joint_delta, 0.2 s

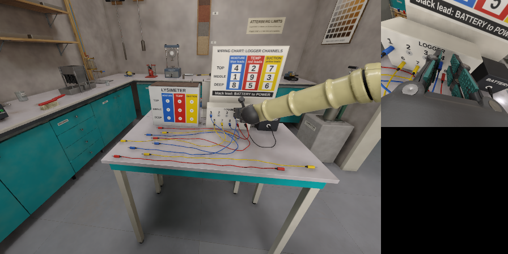R joints 137 29 32 103 30 38 117, 959 -190 995, 94 3 -34, 4 -100 0, 23. Torso joints 442. Base. Camera 141 9 1318, 88 9 -47, 10 -99 0

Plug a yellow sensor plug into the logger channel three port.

R547498470562555594524505 B500500500
